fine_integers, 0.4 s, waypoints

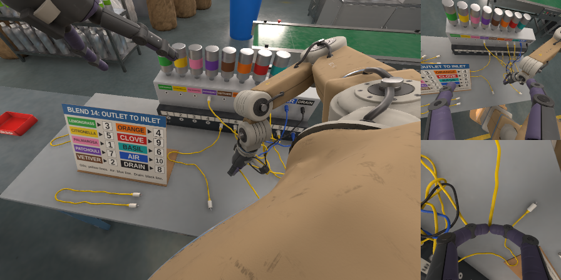R 211 -345 126, 8 -1 -100, 5 100 0, 0, tips 0 -11 131, 0 5 131. L 365 -166 555, 11 -57 -82, -83 -51 25, 126, tips 0 75 146, 0 -74 147. Base. Head -45 52. Camera 67 -57 703, 43 -43 -79, -71 -71 0
21064,-34481,12648,842,30650,-55,0,0,-1057,13093,0,535,13143,36509,-16621,55467,23207,-11868,5080,12610,0,7454,14602,0,-7406,14655,0,0,0,-7850,9091

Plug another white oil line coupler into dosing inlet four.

21163,-34600,12852,737,30712,-89,0,0,-650,12844,0,-9,12793,36559,-16573,55455,23201,-11864,5084,12610,0,7455,14602,0,-7405,14655,-8,10,1,-7847,9090
